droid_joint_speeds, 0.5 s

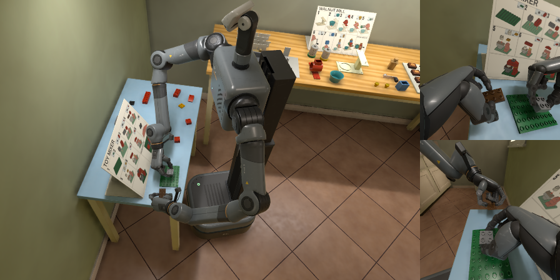R joints 62 33 -116 90 14 4 92, 361 83 56, -48 28 -83, 57 82 -6, 16, tips 16 22 123, 25 64 124, 6 45 64, -13 42 57. L joints -2 59 -50 86 -31 21 129, 407 203 46, -17 -73 -67, -99 10 14, 14, tips 17 -24 108, 26 -66 110, 6 -45 64, -14 -43 57. Torso joints 758. Base. Camera 400 868 1328, -18 -59 -79, -98 20 7

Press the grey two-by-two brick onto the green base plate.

[-0.01, -0.24, -0.06, -0.31, 0.08, 0.14, -0.03, 0.99, 0.000, 0.000, 0.000, 0.000, 0.000, 0.000, 0.000, 0.000, 0.000, 0.000, 0.000, 0.000, 0.00, 0.00, 0.00, -0.01, 0.00, 0.00, 0.00, 1.00, 0.000, 0.000, 0.000, 0.000, 0.000, 0.000, 0.000, 0.000, 0.000, 0.000, 0.000, 0.000, 0.000, 0.000, 0.000, 0.000]
